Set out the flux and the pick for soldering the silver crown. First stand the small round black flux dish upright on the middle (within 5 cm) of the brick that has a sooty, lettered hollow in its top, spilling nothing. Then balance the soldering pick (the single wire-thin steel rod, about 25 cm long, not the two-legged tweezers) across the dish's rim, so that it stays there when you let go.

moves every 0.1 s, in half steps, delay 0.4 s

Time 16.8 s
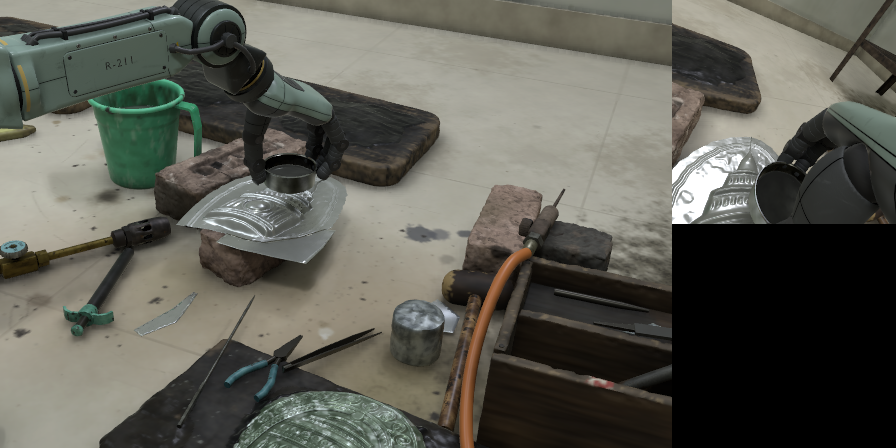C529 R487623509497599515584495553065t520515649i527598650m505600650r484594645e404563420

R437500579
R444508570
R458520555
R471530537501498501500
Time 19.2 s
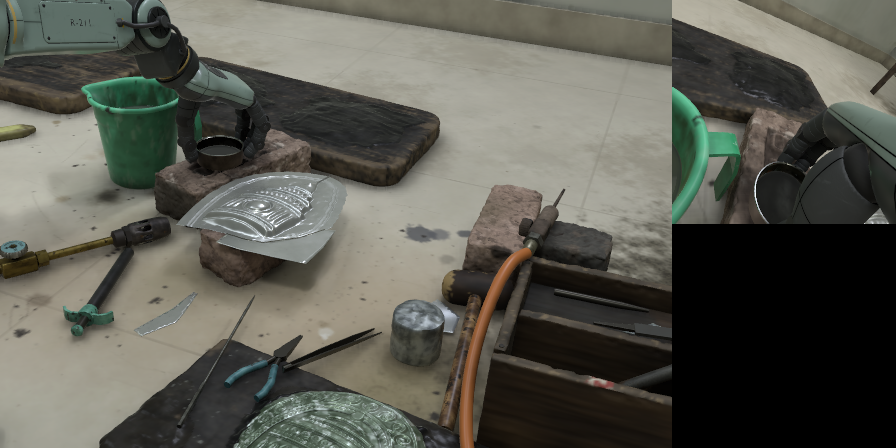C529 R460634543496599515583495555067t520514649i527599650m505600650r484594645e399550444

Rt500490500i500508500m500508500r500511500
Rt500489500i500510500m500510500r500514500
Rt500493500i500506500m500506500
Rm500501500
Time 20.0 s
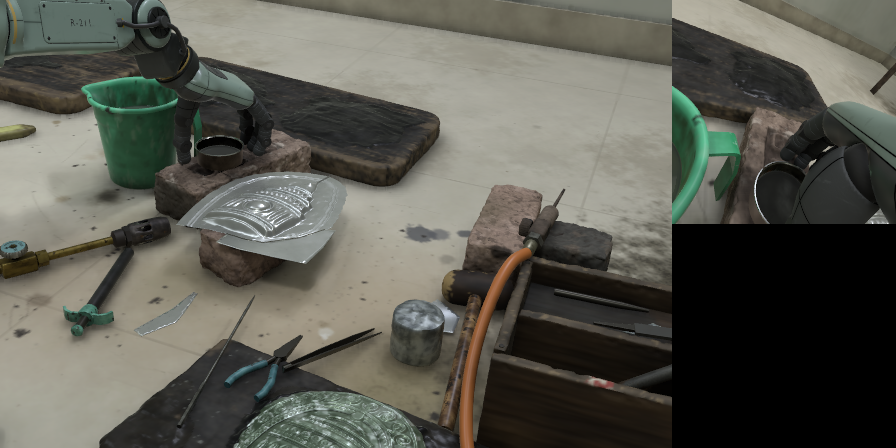C529 R460634543496599515583495555090t520502649i527610650m505611650r484610645e399550444

R500452500
R500444500
R500450500499500499500
R499464501
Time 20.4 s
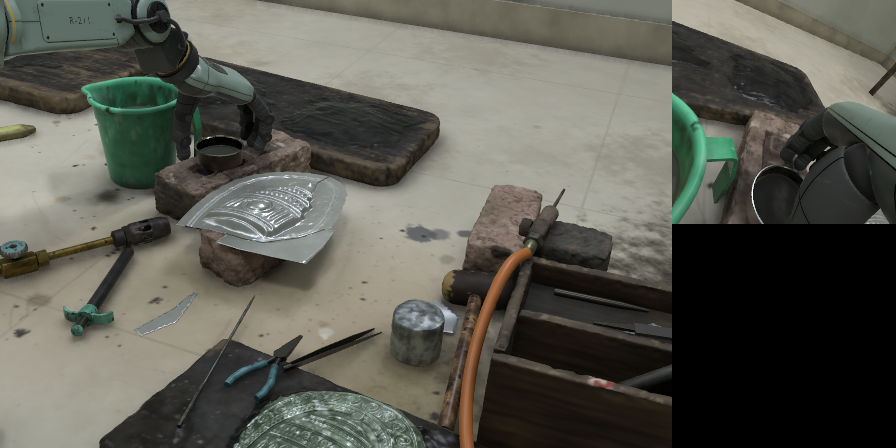C529 R460631543496599515583495555090t520501649i527610650m505611650r484611645e399551443

hold
R500498500
hold
hold
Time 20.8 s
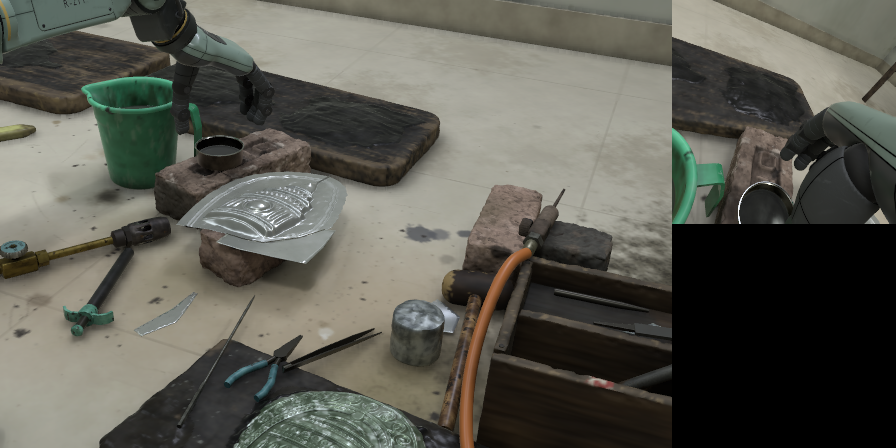C529 R460620543497599515583494555090t520501649i527610650m505611650r484611645e397554440

hold
Rt500497500i498504500m500488498r500494500
Rt500492500i495509500m501462482r500467491
Rt500488499i494512498m502447455r501443465
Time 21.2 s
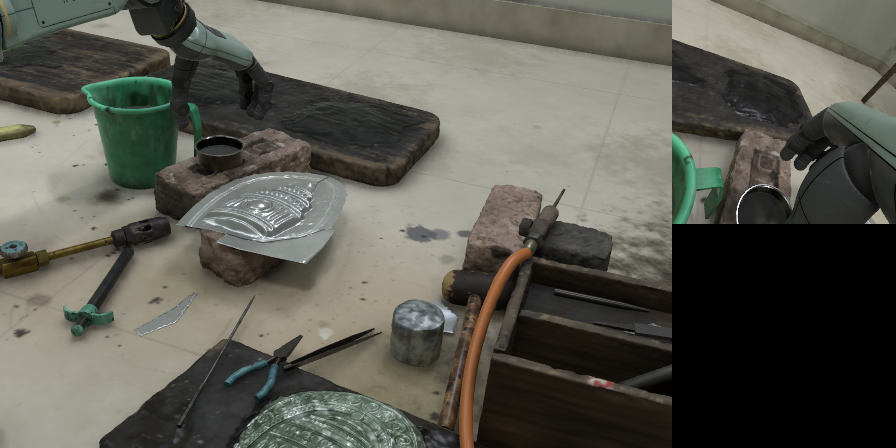C529 R460619543497599515583495555090t520501649i527610650m505611650r484611645e397555440

Rt500490499i495509498m502461448r502451445
Rm502484467r502476448
Rm501496488
Ri499500500m500499494r501500491
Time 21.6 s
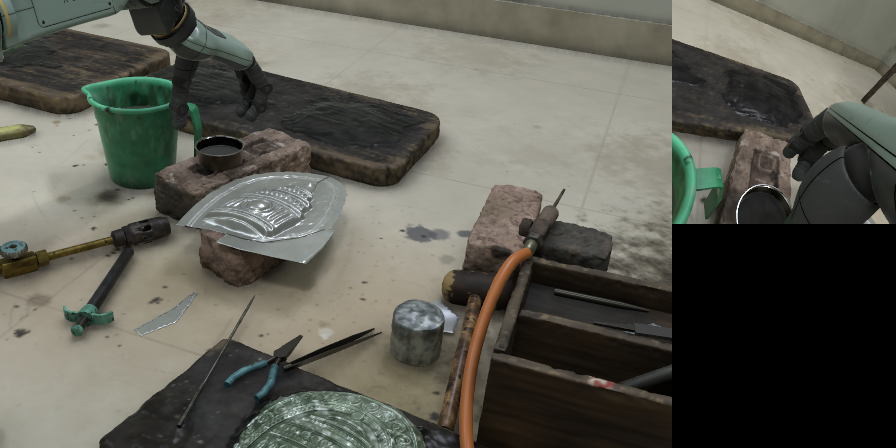C529 R460619543497599515583495555083t520493649i523620650m506569628r485572632e397555440

Rm500500495r500500498
Rr500500499
R502500490500496500500t500507501i500497501
R503500470500490500500t500510501i500494502
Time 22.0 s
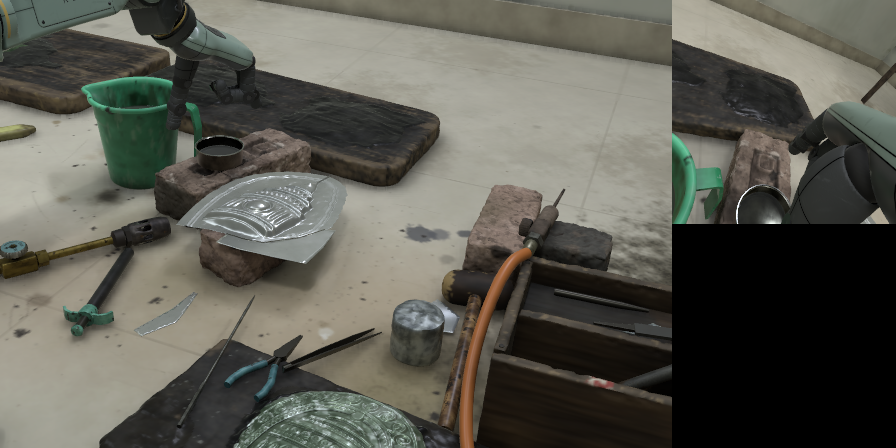C529 R460619543497599515583495555082t520487648i520625648m508552593r487548581e397555440

R507504448499480501500t500512500i500491501
R510506431497470500500t500511500i500490501
R510506425497466500500t500510500i500490500
R509506427496464501500t500509500i500491500
